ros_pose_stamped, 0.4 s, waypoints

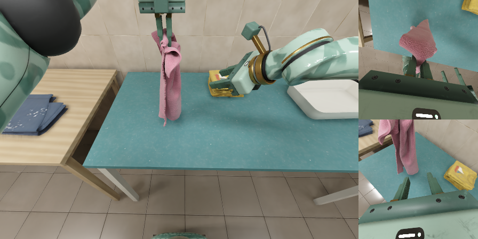R 528 -121 326, 65 48 -59, 73 -62 30, 45. L 600 40 405, 1 -1 -100, 1 -100 1, 11. Base. Head 0 49. Camera 155 0 565, 66 0 -75, 0 -100 0
right_pose: {position: {x: 0.5284, y: -0.1213, z: 0.3258}, orientation: {x: -0.780, y: -0.433, z: -0.447, w: 0.056}}
right_gripper: {position: 0.0452}
left_pose: {position: {x: 0.5998, y: 0.0398, z: 0.4050}, orientation: {x: 1.000, y: 0.004, z: 0.003, w: 0.004}}
left_gripper: {position: 0.0109}
base: {forward: 0.0000, left: 0.0000, turn_left: 0.000}
head: {pan: -0.001, tilt: 0.851}

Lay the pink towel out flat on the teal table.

right_pose: {position: {x: 0.5113, y: -0.0669, z: 0.3240}, orientation: {x: -0.745, y: -0.280, z: -0.601, w: 0.076}}
right_gripper: {position: 0.0422}
left_pose: {position: {x: 0.5999, y: 0.0398, z: 0.4053}, orientation: {x: 1.000, y: 0.004, z: 0.003, w: 0.005}}
left_gripper: {position: 0.0054}
base: {forward: 0.0000, left: 0.0001, turn_left: 0.000}
head: {pan: -0.002, tilt: 0.851}
